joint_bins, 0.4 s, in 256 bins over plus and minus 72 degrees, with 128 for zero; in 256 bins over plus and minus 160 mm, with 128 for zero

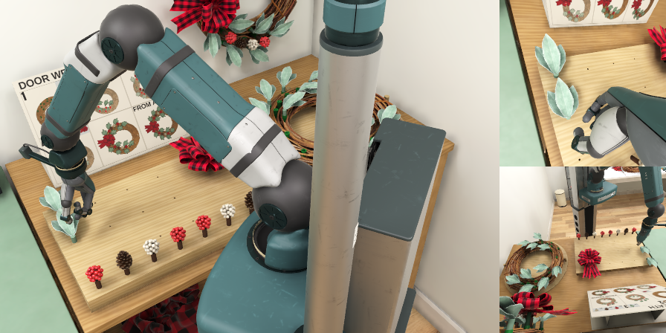R joints 5 46 97 37 86, 588 -11 76, 1 60 -80, -1 -80 -60, 0, tips 17 41 115, 17 67 108, 6 43 74. Torso joints 717. Base. Camera -165 583 940, 34 -69 -64, -91 -42 -3

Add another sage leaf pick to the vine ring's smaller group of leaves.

128 129 128 127 128 14 127 124 133 128 128 128 128 128 128 128 128 128 128
